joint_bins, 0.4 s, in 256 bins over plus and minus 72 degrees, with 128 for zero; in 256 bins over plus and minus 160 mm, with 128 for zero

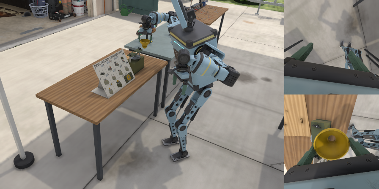R joints 89 115 -61 133 -77 92 139, 236 -488 306, 0 -1 -100, -88 48 0, 99. L joints 138 82 -96 107 -79 111 -154, 379 477 382, 0 0 -100, 0 -100 0, 110. Torso joints 464. Base. Camera 1042 1535 1134, -31 -77 -55, -94 34 5

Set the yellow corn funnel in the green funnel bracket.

122 104 130 108 118 130 117 218 128 128 128 128 128 128 128 255 128 128 128 128
